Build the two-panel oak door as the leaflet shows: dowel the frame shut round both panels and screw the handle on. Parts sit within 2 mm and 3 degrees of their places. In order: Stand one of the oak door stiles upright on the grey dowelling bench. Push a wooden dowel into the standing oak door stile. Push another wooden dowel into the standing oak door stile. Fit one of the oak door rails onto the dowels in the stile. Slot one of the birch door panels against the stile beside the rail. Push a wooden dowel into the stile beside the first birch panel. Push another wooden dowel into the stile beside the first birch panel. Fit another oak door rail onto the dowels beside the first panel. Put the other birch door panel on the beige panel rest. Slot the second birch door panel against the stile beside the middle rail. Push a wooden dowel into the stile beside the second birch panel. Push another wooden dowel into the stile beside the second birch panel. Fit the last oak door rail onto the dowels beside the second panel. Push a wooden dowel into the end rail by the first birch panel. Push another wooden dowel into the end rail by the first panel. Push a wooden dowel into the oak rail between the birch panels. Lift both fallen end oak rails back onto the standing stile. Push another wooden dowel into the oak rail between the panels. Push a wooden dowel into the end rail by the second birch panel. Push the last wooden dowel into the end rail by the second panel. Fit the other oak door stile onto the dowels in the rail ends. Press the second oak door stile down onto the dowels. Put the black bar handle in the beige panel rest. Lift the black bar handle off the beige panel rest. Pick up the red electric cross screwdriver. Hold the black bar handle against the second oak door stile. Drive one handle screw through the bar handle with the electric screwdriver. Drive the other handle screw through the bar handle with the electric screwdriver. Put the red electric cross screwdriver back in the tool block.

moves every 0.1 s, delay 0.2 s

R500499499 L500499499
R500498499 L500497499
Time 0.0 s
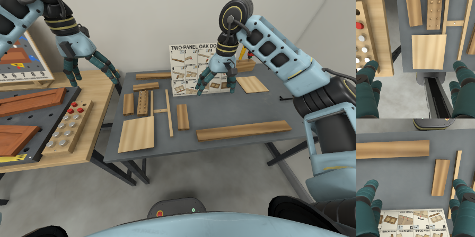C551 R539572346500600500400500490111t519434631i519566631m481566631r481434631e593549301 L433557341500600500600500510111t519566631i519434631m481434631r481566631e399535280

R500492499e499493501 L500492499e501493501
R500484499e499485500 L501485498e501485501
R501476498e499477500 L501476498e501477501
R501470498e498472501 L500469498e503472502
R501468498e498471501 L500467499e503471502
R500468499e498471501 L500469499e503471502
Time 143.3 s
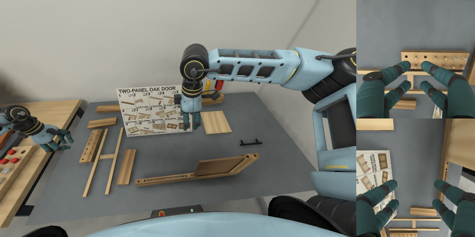C551 R513589321500600500510500401055t519464631i519536631m481536631r481464631e587534302 L367630316510599501490500599014t519516631i519485631m481485631r481516631e376558242

hold
L503520500
L502543502
L501558503
L501557502
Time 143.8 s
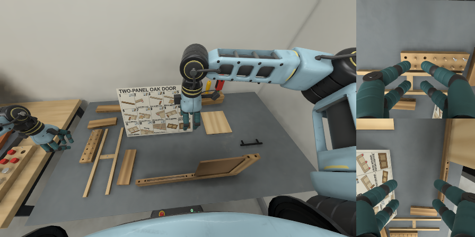C551 R513589321500600500510500400055t519464631i519536631m481536631r481464631e587534302 L367634316510599501490500599014t519516631i519485631m481485631r481516631e377560244

L502539500
hold
L502505499501501501500
L501500499
hold
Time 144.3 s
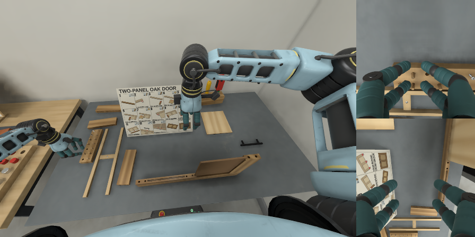C551 R513589321500600500510500401055t519464631i519536631m481536631r481464631e587534302 L368652316511599500490501599014t519516631i519485631m481485631r481516631e379566248

hold
L501510498
L501518497
L501518496501500499500
hold
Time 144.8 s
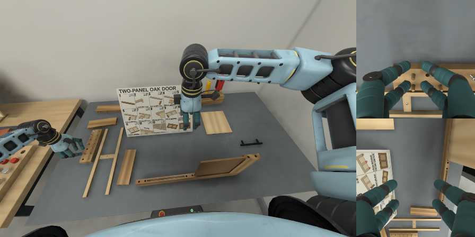C551 R513589321500600500510500401055t519464631i519536631m481536631r481464631e587534302 L367653317510599501491500600014t519516631i519485631m481485631r481516631e379566248

hold
hold
hold
Lt500496500i500505500m500505500r500496500
hold
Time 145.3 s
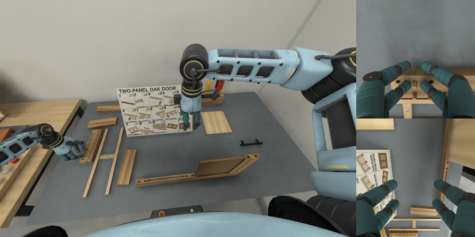C551 R513589321500600500510500401055t519464631i519536631m481536631r481464631e587534302 L367657316511599502491500600014t519516631i519485631m481485631r481516631e380568249

Lt500496500i500505500
Lt500496500i500505500m500505500r500496500
Lt500496500i500505500m500505500r500496500
Lt500496500i500505500m500502500r500499500
L501500500t500496500i500504500m500500499r500501500
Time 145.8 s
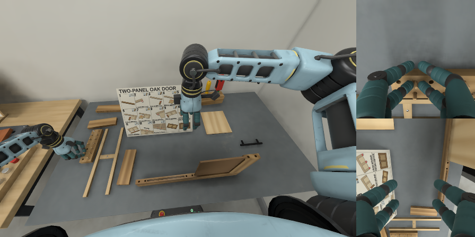C551 R513589321500600500510500401055t519464631i519536631m481536631r481464631e587534302 L367657316511599501491500600001t519510631i519492631m481490631r481511631e380568249

Lt500496500m500500499
Lt500498499i500504498m500506498r500495498
Li500505497m500507498r500494498
hold
hold
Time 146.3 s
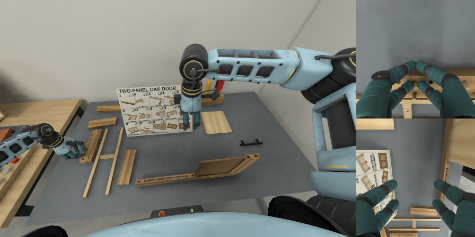C551 R513589321500600500510500401055t519464631i519536631m481536631r481464631e587534302 L367657316511599501491500600000t519507631i519494631m481490631r481511631e380568249

hold
L502491500
L504481499
L515463497
L529448495
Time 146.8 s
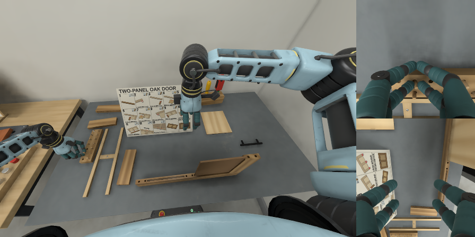C551 R513589321500600500510500401055t519464631i519536631m481536631r481464631e587534302 L368656316511599502491500600000t519508631i519495631m481491631r481511631e380568249

L540439492
L547439491499500500500
L553448490
L559461490
L567475489
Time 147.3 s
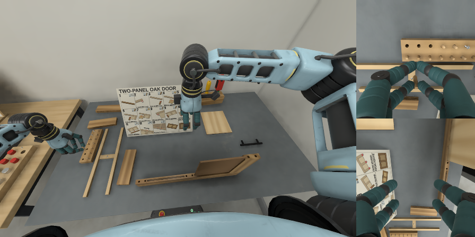C551 R513589321500600500510500401055t519464631i519536631m481536631r481464631e587534302 L383633314510599502491499600000t519508631i519495631m481491631r481511631e376558238

L573488487
L578495486
L580498486
L581499486e505511524
L581500486e508514531
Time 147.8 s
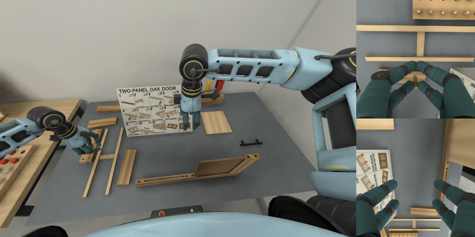C551 R513589321500600500510500401055t519464631i519536631m481536631r481464631e587534302 L412627309510599502491499600000t519508631i519495631m481491631r481511631e376558239

L580500487e512517538
L580500486e517520543
L580499487
L580500486
L580500486
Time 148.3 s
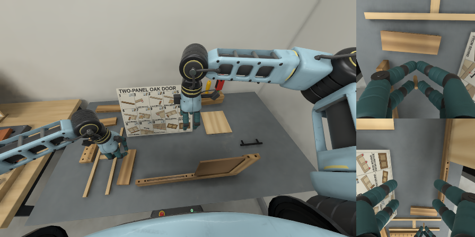C551 R513589321500600500510500401055t519464631i519536631m481536631r481464631e587534302 L446627303510599501491500600000t519508631i519495631m481491631r481511631e381565255

L579500486
L579499486
L579499486
L579499486e564516545
L579500486
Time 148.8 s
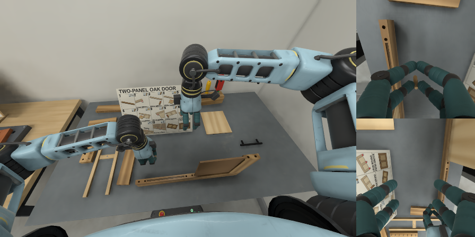C551 R513590321500600500510500401055t519464631i519536631m481536631r481464631e587534302 L476627298510599501491500600000t519508631i519495631m481491631r481511631e395574272

L578500486
L574500487
L552499490
L528499494
hold
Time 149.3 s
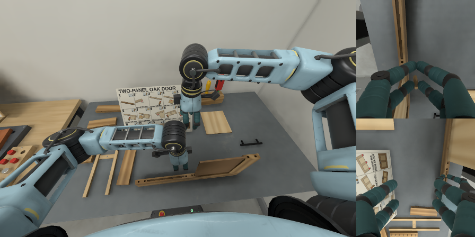C551 R513589321500600500510500401055t519464631i519536631m481536631r481464631e586534302 L510627292510600501491500600000t519508631i519495631m481491631r481511631e429580289

hold
Li500503498
L499500499500500500500t500499499
hold
L500506494501500500500
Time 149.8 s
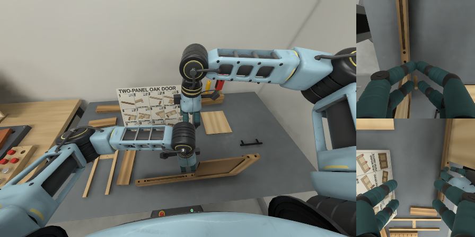C551 R513589321500600500510500401055t519464631i519536631m481536631r481464631e587534302 L512627292511599501491500600000t519508631i519494630m481491631r481511631e431581290

L501517486504500499500
L501527480505500499500
L502530479505499499500
L502529483504500499500t500498499i500504499
L503527489
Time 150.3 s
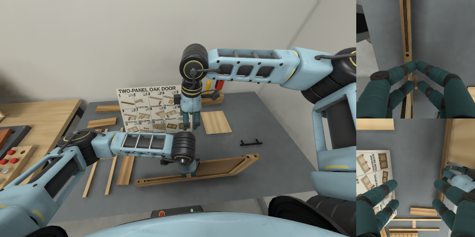C551 R513589321500600500510500401055t519464631i519536631m481536631r481464631e587534302 L513633288511599505491496599000t519508630i519495630m481491631r481511631e431583289

L502522494502500500500
L501513497
hold
hold
hold
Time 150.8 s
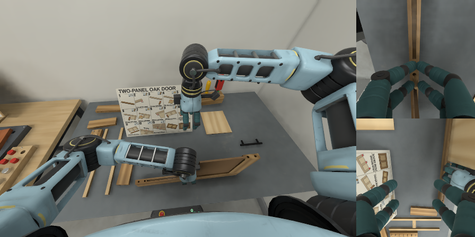C551 R513589321500600500510500401055t519464631i519536631m481536631r481464631e586534302 L514642284511599508490493599000t519508630i519495630m481491631r481511631e431587286

hold
hold
hold
L499500499
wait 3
L500500498
L500502498
L500505498
L500508498
L500507499
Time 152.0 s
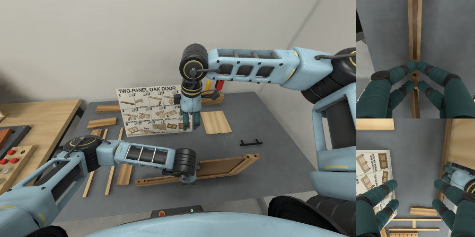C551 R513589321500600500510500401055t519464631i519536631m481536631r481464631e586534302 L514643284511599508490493599000t519508630i519495630m481491631r481511631e431588286

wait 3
Li500503498
Lt500501500i500500499m500502499r500497499
Lt500505501i500494500m500497500r500501500
Lt500507501i500490501m500494500r500504500
Lm500494500r500504500
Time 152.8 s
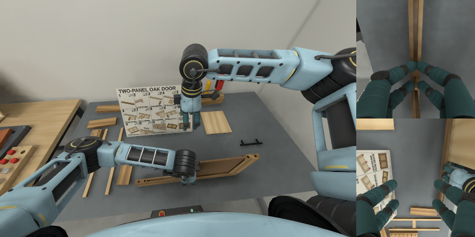C551 R513589321500600500510500401055t519464631i519536631m481536631r481464631e587534302 L514645284512599508490493599000t519508630i519495630m481491631r481511631e432588286

hold
hold
hold
hold
hold
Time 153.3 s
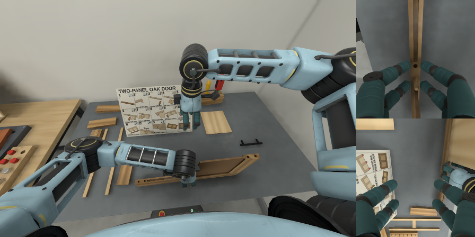C551 R513589321500600500510500401055t519464631i519536631m481536631r481464631e586534302 L514645284511599508490493599014t519515631i519485631m481484631r481515631e432588286

L499499499
L498493499
L495486499
L479480500
L460478502499500500500
L442483505499500501500
L432490508499500502500
L427497511498500502500
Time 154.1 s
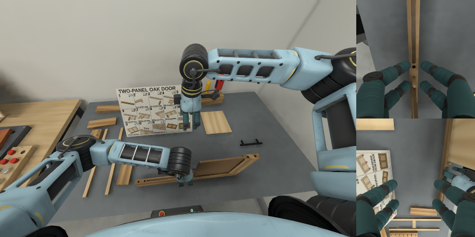C551 R513589321500600500510500401055t519464631i519536631m481536631r481464631e586534302 L506639285512599508490493599014t519515631i519485631m481484631r481515631e420584285

L426501513498500503500
L425503514
L425504514499500503500e445471457
L425504513499500503500
L425504513
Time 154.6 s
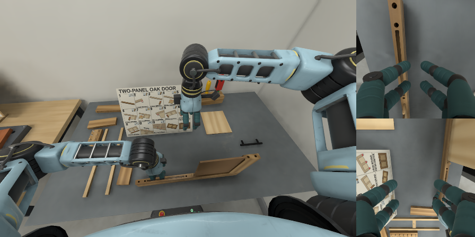C551 R513589321500600500510500401055t519464631i519536631m481536631r481464631e587534302 L479638290510599506491495599014t519515631i519485631m481484631r481515631e398577274

L425503512499500503500
L425503512498500503500
L425503512
L425503513499500503500
L425503513499500503500
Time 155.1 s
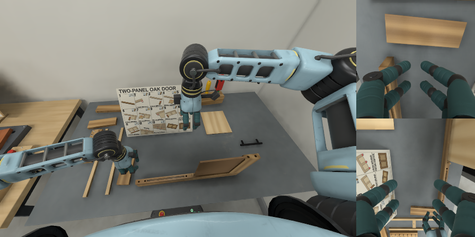C551 R513589321500600500510500401055t519464631i519536631m481536631r481464631e587534302 L444640296506600504491497600014t519515631i519485631m481484631r481515631e379564250

L425503513
L426503513499500503500
L426503513
L426502513499500503500
L427503512499499503500
